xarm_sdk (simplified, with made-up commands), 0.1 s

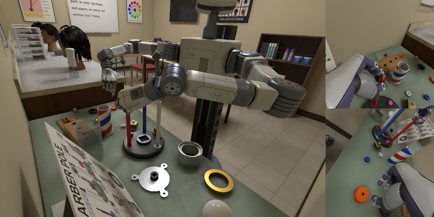R 420 -380 107, 6 -3 -100, 38 93 0, 15, tips 15 25 124, 16 68 125, 6 43 74, -10 40 66, -22 39 59. L 593 -5 212, -32 -62 -71, -89 46 0, 7, tips 17 -36 123, 24 -57 125, 6 -58 124, -10 -41 57, -22 -40 51. Base. Camera 932 446 470, -69 -58 -44, -66 75 5
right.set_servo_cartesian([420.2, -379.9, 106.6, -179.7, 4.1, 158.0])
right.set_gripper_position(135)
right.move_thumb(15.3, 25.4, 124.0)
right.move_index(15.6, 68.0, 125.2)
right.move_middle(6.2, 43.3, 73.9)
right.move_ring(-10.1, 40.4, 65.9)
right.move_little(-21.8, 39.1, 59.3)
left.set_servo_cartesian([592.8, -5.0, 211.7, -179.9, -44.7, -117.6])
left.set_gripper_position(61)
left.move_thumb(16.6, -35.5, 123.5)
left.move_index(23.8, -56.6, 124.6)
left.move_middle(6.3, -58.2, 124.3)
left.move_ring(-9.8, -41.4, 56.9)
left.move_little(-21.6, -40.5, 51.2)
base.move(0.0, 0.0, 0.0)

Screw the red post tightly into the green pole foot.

right.set_servo_cartesian([420.3, -379.7, 106.6, -179.7, 4.1, 158.0])
right.move_thumb(15.4, 25.8, 124.0)
right.move_index(15.4, 68.1, 125.2)
right.move_middle(6.1, 43.6, 73.5)
right.move_ring(-10.2, 40.8, 65.8)
right.move_little(-21.6, 39.2, 59.3)
left.set_servo_cartesian([592.9, -4.4, 212.8, -180.1, -45.2, -125.0])
left.set_gripper_position(0)
left.move_thumb(24.9, -86.9, 85.4)
left.move_index(18.1, -29.8, 109.4)
left.move_middle(3.9, -30.0, 106.6)
left.move_ring(-10.7, -42.1, 56.2)
left.move_little(-21.1, -40.3, 51.2)
